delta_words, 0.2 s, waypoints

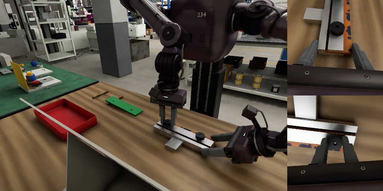R 67 348 504, 0 100 0, -88 0 48, 27. L 184 371 401, -64 52 56, 65 0 76, 63. Base. Camera 1240, -2 43 90, 100 5 0

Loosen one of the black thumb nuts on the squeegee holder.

R right 0 ccw 27 close 15 L right 0 tipaway 0 close 15 B500500500
